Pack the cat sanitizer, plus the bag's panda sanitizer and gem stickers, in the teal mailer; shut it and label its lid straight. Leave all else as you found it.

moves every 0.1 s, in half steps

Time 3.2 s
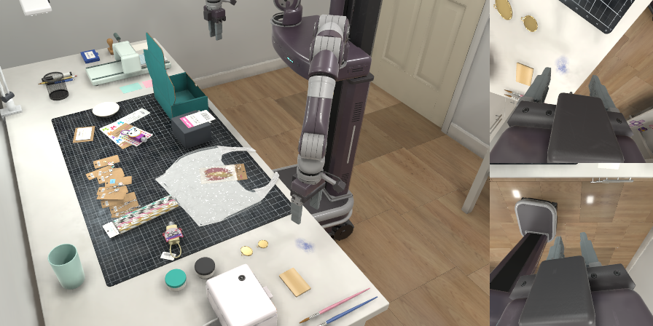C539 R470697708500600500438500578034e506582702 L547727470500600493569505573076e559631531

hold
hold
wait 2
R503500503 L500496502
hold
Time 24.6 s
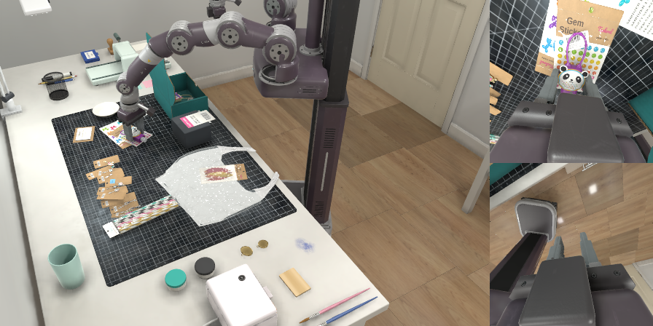C539 R473697715500600500473500596034e505581695 L397746590495600503555500584048e453644585

hold
L502498500500500500491
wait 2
L503474497
L509450496
L530432489
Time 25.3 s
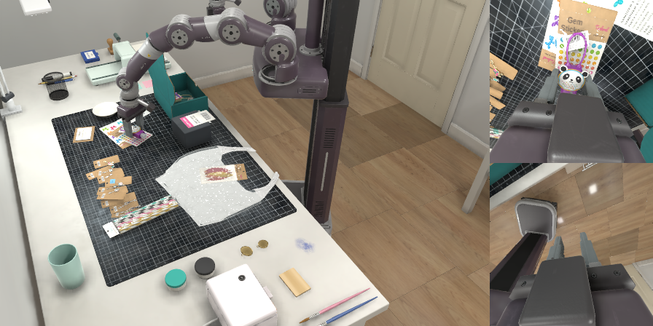C539 R473697715500600500473500596034e505581695 L398739589495600503555501584048e454639585

L553428481500498498500
L572430473500490498500
L583438468500482498500
L592448464500472498500
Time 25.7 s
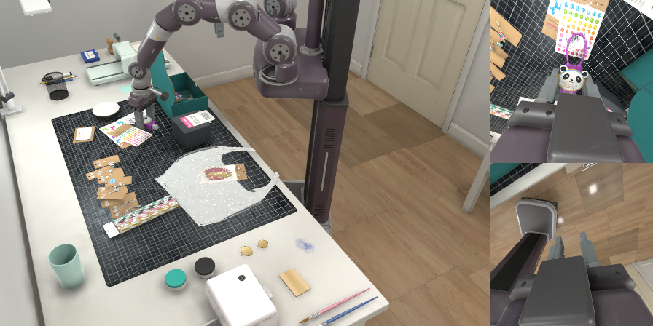C539 R474697715500600500473500596034e504582695 L413726584494600502547501588048e461618582

L597456465500464498500
L600462472499462496500
L604468480497460495500
L607476500496462491500
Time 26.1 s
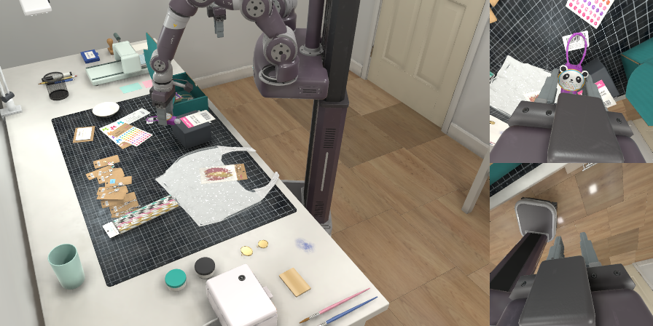C539 R474697715500600500473500596034e504582695 L434719579496600500520501598048e472603579

Re502500500 L608482522495466487500e534458521
L603488544496470484500
L596494558496474484500
L584498571496476484500
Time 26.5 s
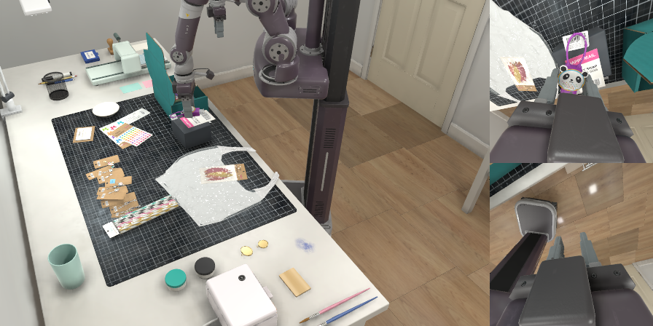C539 R473697715500600500473500596034e504582695 L455717588506600496500504600048e479596586

L571498582497474486500
L539498596500474492500
L508500603501474498500
L477500604501474506500
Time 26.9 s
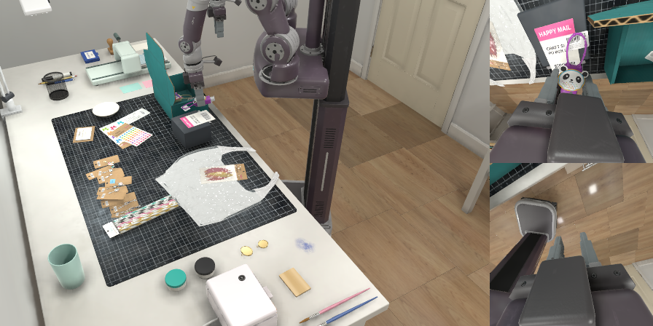C539 R473697715500600500473500596034e504582695 L460717608510599496481506598048e481597598

L458500600502474510500
L449498598503476512500
L447498597501478514500
L447500597501478514500
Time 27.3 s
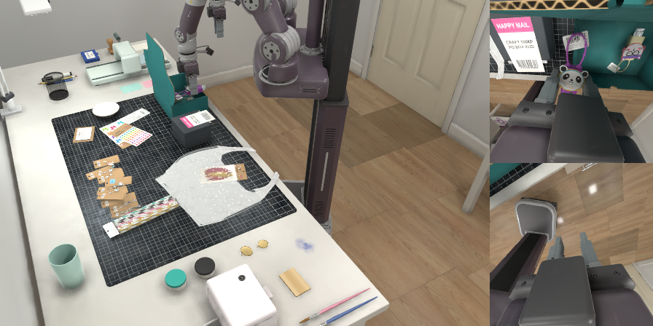C539 R473697715500600500473500596034e505582695 L449717629502600497465504593048e481601610

L450508594501478514500
L459532578503482512500
L470560554502486508500
L486582526
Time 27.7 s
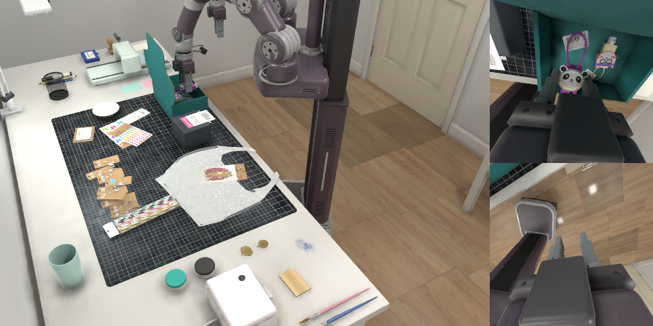C539 R473697716500600500473500596034e505582695 L441726643497600497453501588048e478611620

L496588509
L502578500503500503500
L504564499
L502550500
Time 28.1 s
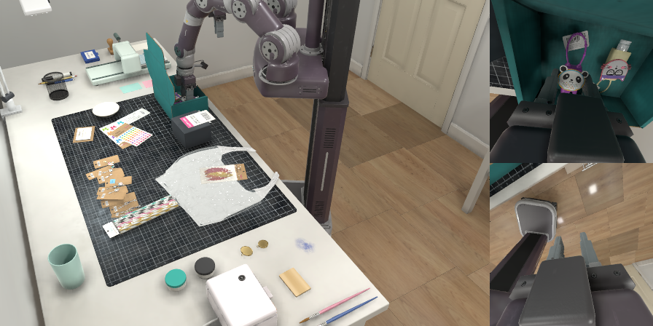C539 R473697715500600500473500596034e505582695 L441741644496600497453500588048e474624623

L500540500
L501524498
hold
hold
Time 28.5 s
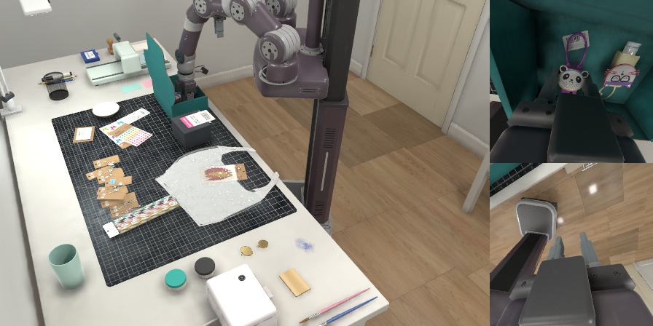C539 R473697715500600500473500596034e505582695 L441746644495600498453500588048e473629624

hold
L502498500500500500518
hold
hold
hold
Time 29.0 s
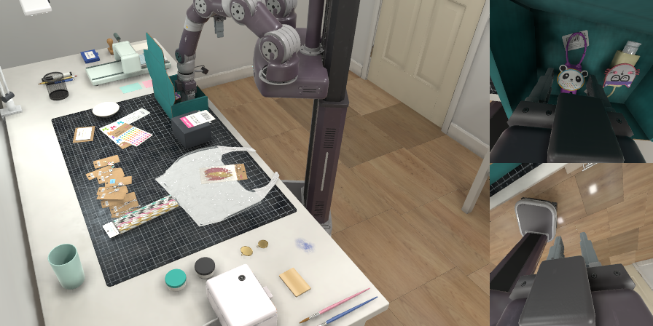C539 R473697715500600500473500596034e505582695 L441746644495600498453500588066e473629624

L501494498
L504472499
L507444503
L509416504
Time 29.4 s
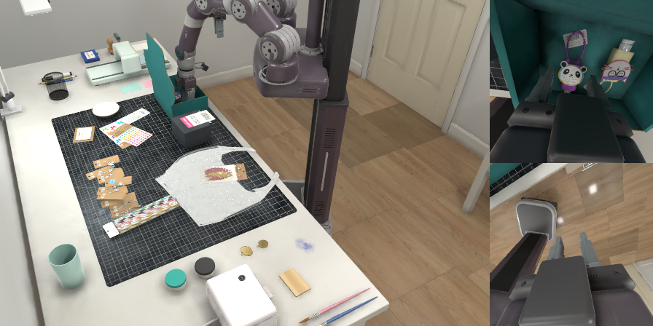C539 R473697715500600500473500596034e505582695 L442740644495600498453500588066e474624623

L515400503
L519396492500508498500
L523404474499520496500
L532432443500540492500
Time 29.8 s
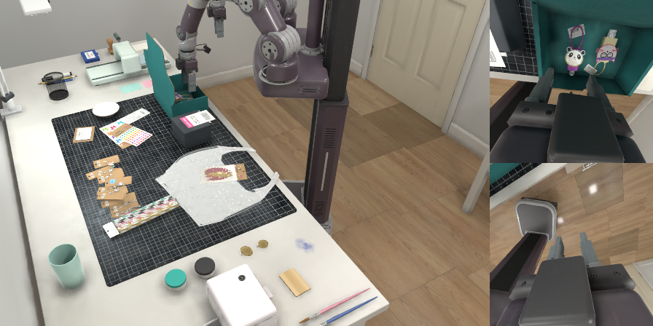C539 R474697716500600500473500596034e505582695 L445720642495600498459500591066e481607619

L538462417500556490500
L542484400502566489500
L543494395502568489500
L543500393499568488500
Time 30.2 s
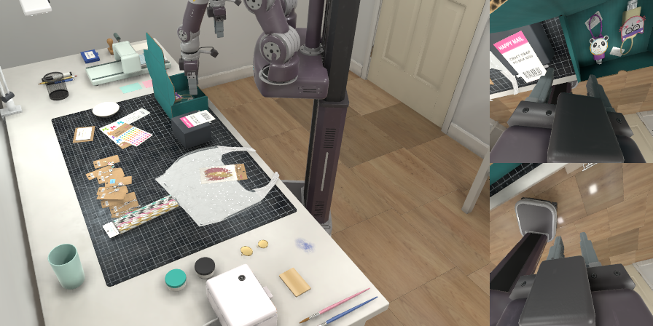C539 R473697715500600500473500596034e505582695 L454715624502600500503500600066e483598607

L536500393500568490500
L519500391500562492500
L499500391499554496500
L468500401499538502500
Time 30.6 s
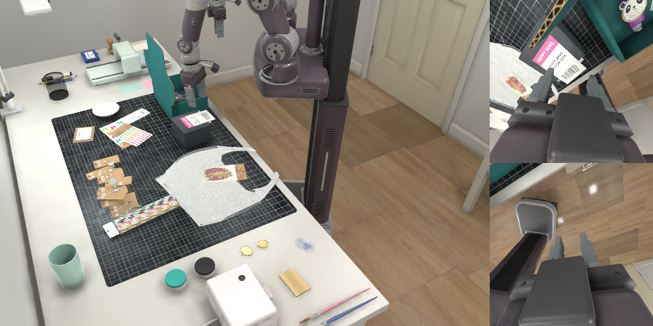C539 R474697715500600500473500596034e504582695 L458715602507600499546498589066e482595594

L440498411500524508500
L419500425501512512500
L410504439501504514528
L400510458501500514500
